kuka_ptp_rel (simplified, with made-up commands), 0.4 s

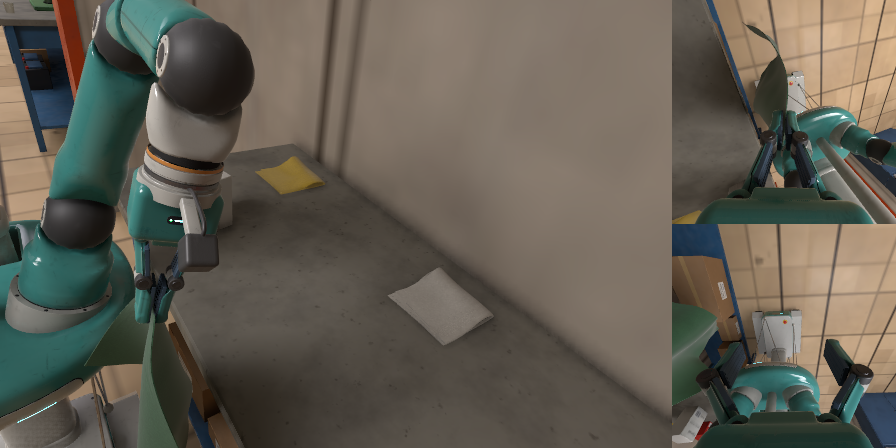R joints -24 43 46 -19 99 22, 555 -85 1114, 0 0 -100, 0 -100 0, 96. L joints -5 11 81 -4 89 -7, 444 222 1140, 0 -28 -96, -20 -94 28, 2. Torso joints 508. Camera 781 163 1453, -65 54 -54, 57 81 11

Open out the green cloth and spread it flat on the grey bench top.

L: PTP_REL {A1 8.38, A2 0.85, A3 14.87, A4 4.36, A5 -15.99, A6 -9.00}
L: GRIP(0.0)
